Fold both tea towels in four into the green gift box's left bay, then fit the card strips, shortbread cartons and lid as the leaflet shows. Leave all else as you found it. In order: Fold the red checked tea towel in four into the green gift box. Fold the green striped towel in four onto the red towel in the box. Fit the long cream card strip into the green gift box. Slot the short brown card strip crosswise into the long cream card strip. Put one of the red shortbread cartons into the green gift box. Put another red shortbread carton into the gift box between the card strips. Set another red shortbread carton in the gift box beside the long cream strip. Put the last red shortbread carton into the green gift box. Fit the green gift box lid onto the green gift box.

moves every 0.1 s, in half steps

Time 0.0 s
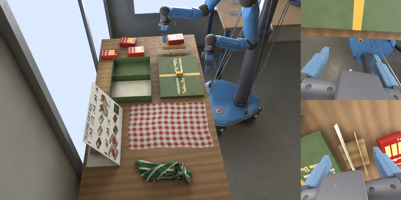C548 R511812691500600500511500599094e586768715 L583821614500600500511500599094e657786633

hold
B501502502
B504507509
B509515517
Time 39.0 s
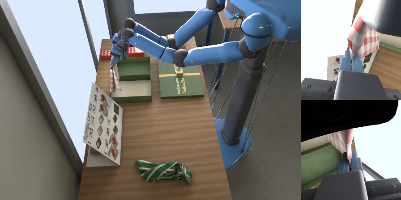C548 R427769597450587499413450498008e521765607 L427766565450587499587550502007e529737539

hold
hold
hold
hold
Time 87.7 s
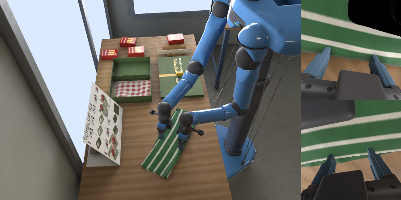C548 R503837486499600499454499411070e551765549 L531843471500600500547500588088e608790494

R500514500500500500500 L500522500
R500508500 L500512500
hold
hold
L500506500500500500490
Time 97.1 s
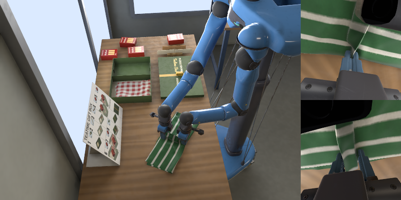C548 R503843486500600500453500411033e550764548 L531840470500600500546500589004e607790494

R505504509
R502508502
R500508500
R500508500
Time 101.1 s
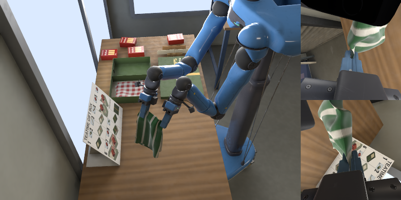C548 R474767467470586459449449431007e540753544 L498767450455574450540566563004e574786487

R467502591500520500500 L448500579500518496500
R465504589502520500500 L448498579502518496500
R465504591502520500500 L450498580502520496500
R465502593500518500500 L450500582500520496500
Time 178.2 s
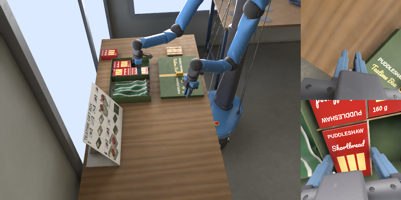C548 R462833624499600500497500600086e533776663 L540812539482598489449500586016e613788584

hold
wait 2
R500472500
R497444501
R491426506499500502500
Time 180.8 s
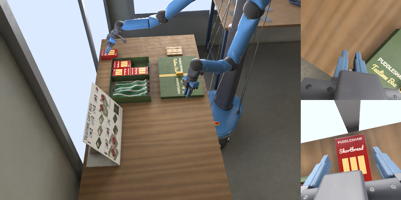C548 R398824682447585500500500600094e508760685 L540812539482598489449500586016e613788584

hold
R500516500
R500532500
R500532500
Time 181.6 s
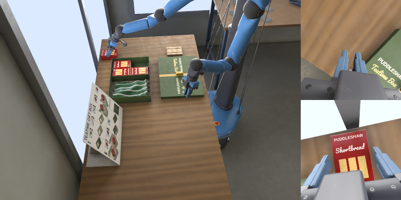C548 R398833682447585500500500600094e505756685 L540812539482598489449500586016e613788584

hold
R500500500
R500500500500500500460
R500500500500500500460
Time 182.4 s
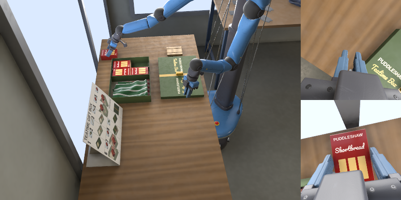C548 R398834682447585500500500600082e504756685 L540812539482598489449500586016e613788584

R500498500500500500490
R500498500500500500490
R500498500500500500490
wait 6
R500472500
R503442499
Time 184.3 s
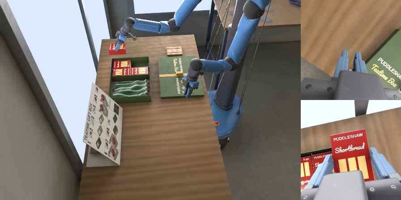C548 R421811669447585499499500600082e530778680 L540812539482598489449500586016e613788584

R594502447
R595502445
R595500445500498500500
R594500447
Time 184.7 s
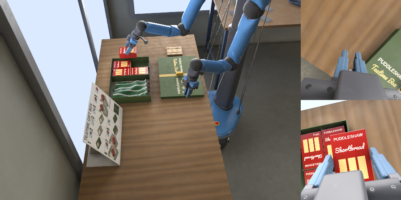C548 R442811657447585499498500600082e547785679 L540812539482598489449500586016e613787584

R594502447
R587504450
R558516467
R527528483
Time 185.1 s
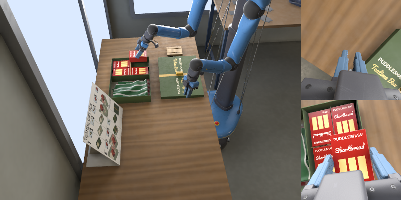C548 R459813647447584499498500600082e559788679 L540812539482598489449500586016e613787584

R509522494498498499500
hold
hold
hold
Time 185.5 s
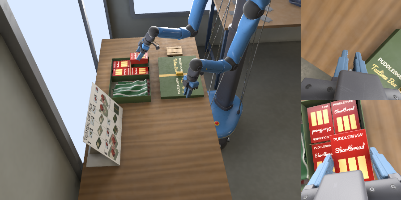C548 R460816647447585498497501600082e561789680 L540812539482598489449500586016e613788584

R504510500
R506524501501500498500
R506530501
R504528500
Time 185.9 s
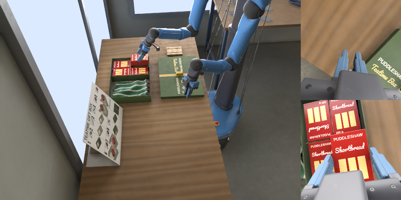C548 R461820647448585498497500600082e562789681 L540812539482598489449500586016e613788584

R500522500
R495514497
R494510494
R498512492
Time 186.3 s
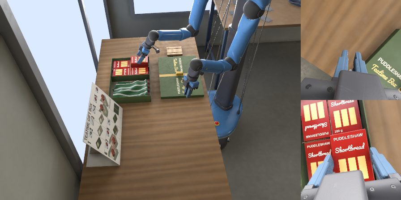C548 R460824646448585498497500600082e562789680 L540812539482598489449500586016e613788584

R501516494
R501518498
R503520499
R503520499499500502510
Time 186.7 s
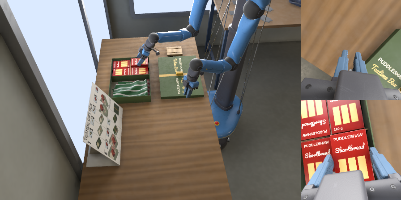C548 R460829645448585498497500600082e562789681 L540812539482598489449500586016e613788584

R500512500500500500504
hold
hold
R502498501
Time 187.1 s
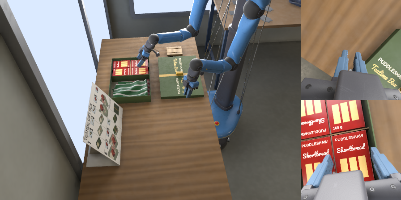C548 R460830645448585498497500600086e562789681 L540812539482598489449500586016e613788584

hold
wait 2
R502472501 L476500485
R504442500500500500497 L451500470
R516426493499500497500 L430498457
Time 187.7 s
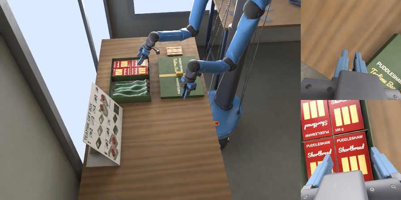C548 R460824645447585498497500600086e562789680 L534812536482598489449500586016e608786581

R535428481500500496486 L419498453
R568454466501500491500 L429498459
R597484454501500487476 L449498469
R610498450501502487500 L475496483
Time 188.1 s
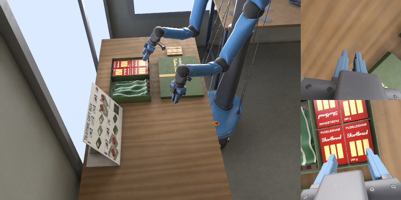C548 R474814638453588498496501600061e565789680 L519813527483598489449500586016e595780573

R613500450502502485493 L493496496
R615502451501500484500
R615502454499500483496
R614504455500500481500 L500500500
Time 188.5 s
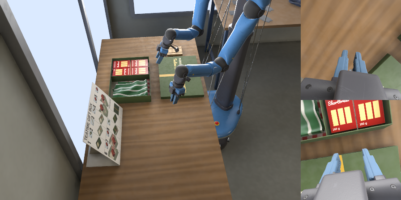C548 R499814627463593499497501600050e571790682 L518812527482598489449500586016e594779572

R617504459500500481500
R619502463499500483500
R617504466496500483500
R601518473496500483500
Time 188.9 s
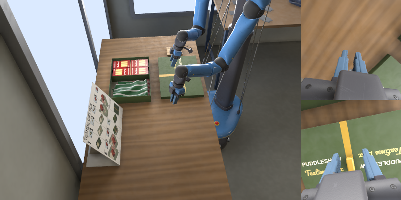C548 R525814619474597497497502600050e574790685 L518812526482598489449500586016e594779572

R578532480499500486500
R542544488502500489500
R514548497504500493500
R503530499505500496500
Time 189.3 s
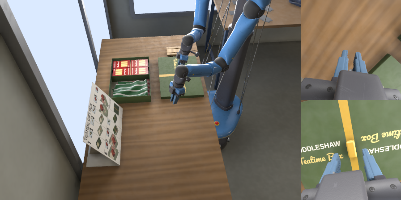C548 R535823616481598499498501600050e575790687 L518812527482598489449500586016e594779572

hold
R500500500
R502500501
hold
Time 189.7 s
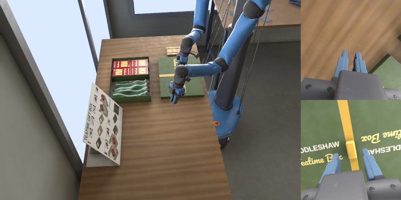C548 R535824616482598500498500600050e575790686 L518812527482598489449500586016e594779572

hold
hold
L501500498
hold
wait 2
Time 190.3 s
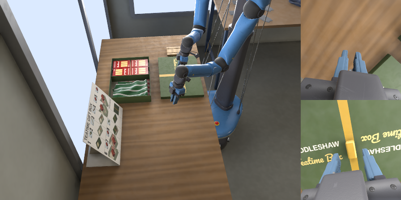C548 R535824616482598500498500600050e575790687 L519812526482598489449500586016e594779572

R500516500
R498532499
R499534502
R499528502
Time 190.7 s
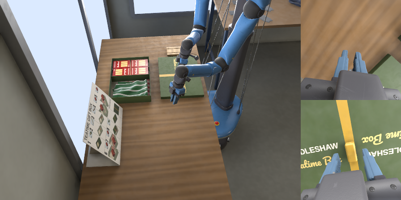C548 R535830616482598500498500600050e576790688 L519812526482598489449500586016e594779572

R500524500
R501524498498498499500
R502524501
R500522500500500500500
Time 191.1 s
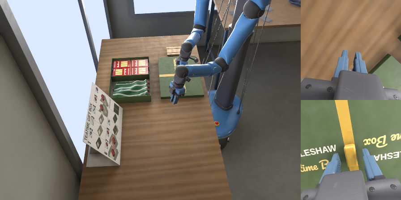C548 R535835616483598499497500600050e576790689 L519812526482598489449500586016e594779572

R500514500
hold
hold
R502498501500500500460
R502498501500500500460
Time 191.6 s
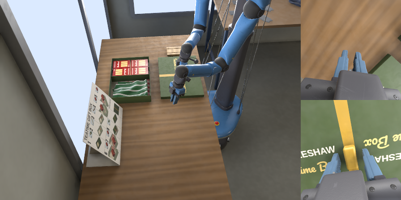C548 R535837616483598500497500600050e576790689 L519812526482598489449500586016e594779572

R500500500500500500460
hold
R500500500500500500460
R500498500500500500472
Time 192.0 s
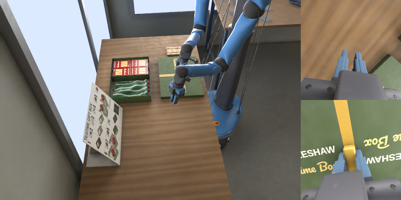C548 R535837616483598500497500600024e576790689 L519812526482598489449500586016e594779572

hold
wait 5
R500470500
R500440500
R496418500496500502500
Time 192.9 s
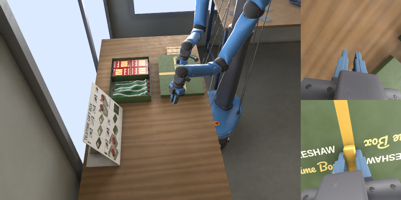C548 R535831616483598499497500600024e576790688 L518812526482598489449500586016e594779572

R485410498492500505500
R452428494492500505500
R416456491495500504500
R396480490501502503500 L500500500
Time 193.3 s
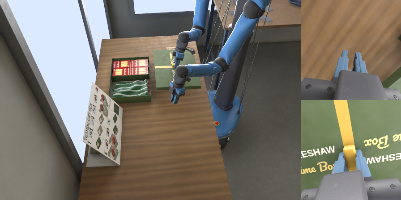C548 R525816615480598494497505600024e573790682 L519812526482598489449500586016e594779572

R390494489506502499500
R388498487507500497500
R388498487507500497500
R389498490504500498500
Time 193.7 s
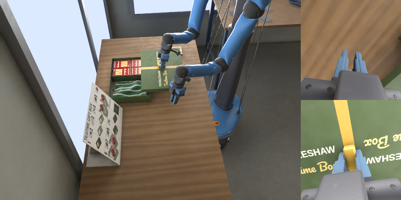C548 R500815612482598499497500600024e560787669 L519812526482598489449500586016e594779572

R389498490
R388498487
R388498488
R388498488
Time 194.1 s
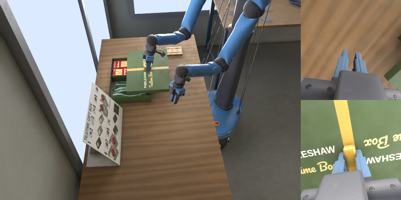C548 R475815610483599499497500600024e544780660 L519812526482598489449500586016e594779572

R388498487
R390498489
R396500490
R427512493
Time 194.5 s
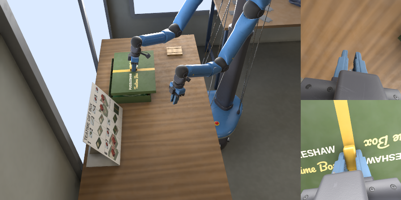C548 R451815608483599500497500600024e526768653 L519812526482598489449500586016e594779572

R465522495
R489516498
R498504499
hold
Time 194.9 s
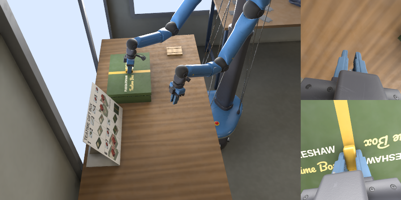C548 R446819608483598499497500600024e523765652 L519812526482598489449500586016e594779572

hold
hold
hold
hold
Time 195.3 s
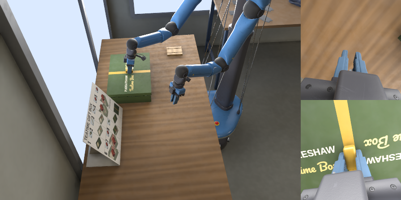C548 R446819607483598499497500600024e523765652 L518812526482598489449500586016e594779572

hold
hold
R500506500
R500512500
R502510501
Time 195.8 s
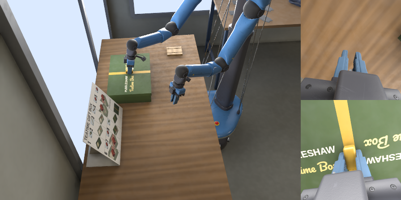C548 R446821607483598499497500600024e523765652 L519812526482598489449500586016e594779572

R502508501
R502508501
R500508500
hold
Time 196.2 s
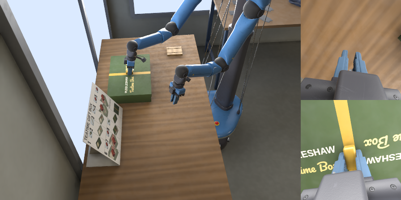C548 R446823607483598499497500600024e523765652 L519812526482598489449500586016e594779572

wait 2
R502498501
hold
R503498502
hold
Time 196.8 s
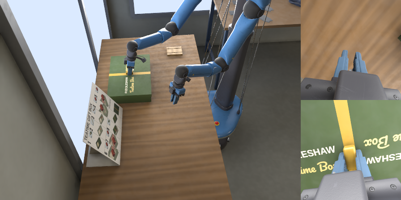C548 R446823608483598499497500600024e523765652 L519812526482598489449500586016e594779572

hold
hold
R500506500
R500514500
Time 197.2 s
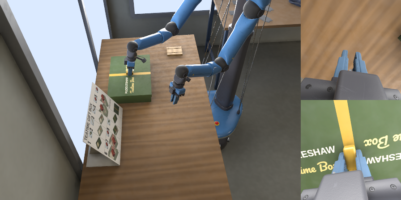C548 R446824608483599499497500600024e523765652 L519812526482598489449500586016e594779572

R502516501
R500516500500500500516
R502510501
R502504501
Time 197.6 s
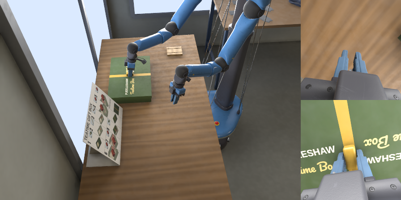C548 R446827608483599499497500600035e523765652 L519812526482598489449500586016e594779572

hold
hold
hold
hold
hold
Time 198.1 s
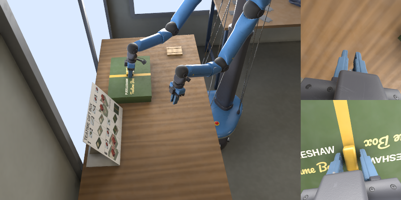C548 R446827608483599499497500600040e523765652 L519812526482598489449500586016e594779572

R500472500
R500444500500500500503
R504426509499498502500
R510422525501498503510
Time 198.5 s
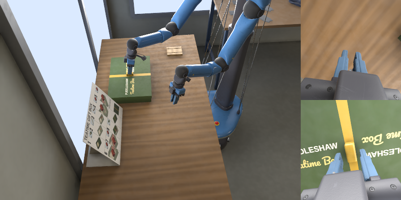C548 R446817608482598499496500600040e524766653 L519812526482598489449500586016e594779572

R522438551500498504500
R533460576500498507518
R539476590500498507500
R538482594499498509508
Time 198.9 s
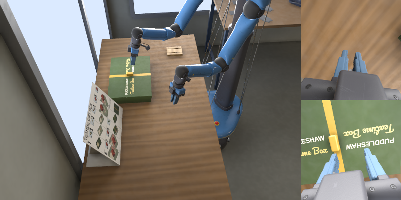C548 R453807623477597498495501600058e532775662 L519812526482598489449500586016e594779572

R538484594501498510500
R540484592502498508508
R540484592500496507500
R538484594499496509508
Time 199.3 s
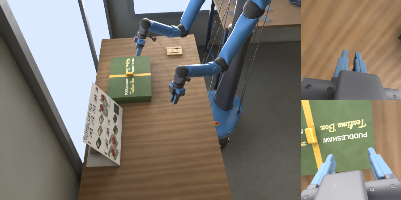C548 R462803644470595497492501600074e544784673 L519812526482598489449500586016e594779572

R538484594501498510500
R538482594501498510508
R537482593501498510500
R537484589500498507504
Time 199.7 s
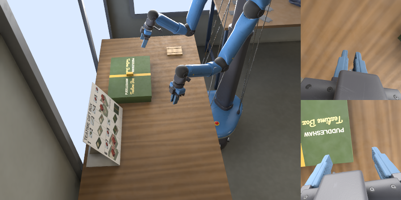C548 R470799664463593496490501600090e557788682 L519812526482598489449500586016e594779572

R530488573501498506500
R521492553501498506500
R511496528
hold
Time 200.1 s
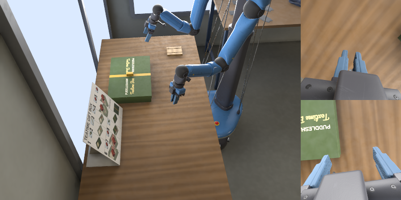C548 R475797676459591495489500599094e564789686 L519812526482598489449500586016e594779572

R500500500
hold
hold
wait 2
R497500501
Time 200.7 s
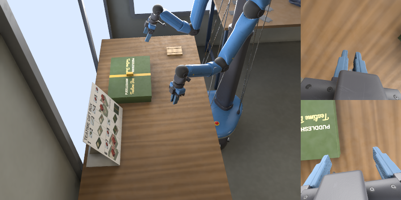C548 R475797676460591496489500599094e564789686 L519812526482598489449500586016e594779572

hold
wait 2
L500500500500500500540
L500500500500500500540
L500498500500500500540
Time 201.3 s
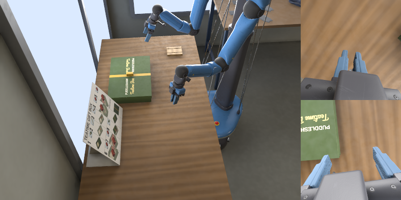C548 R475797676460591496489500599094e564789686 L519812526482598489449500586016e594779572

L500498500500500500540
L500500500500500500540
L500500500500500500540
L502500501500500500540
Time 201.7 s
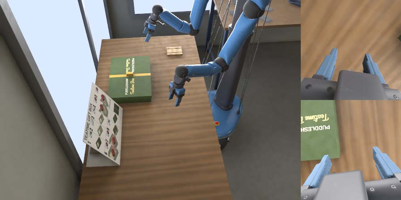C548 R475797676460591496489500599094e564789686 L518812526482598489449500586066e594779572

L502498501500500500528
hold
hold
L500500500
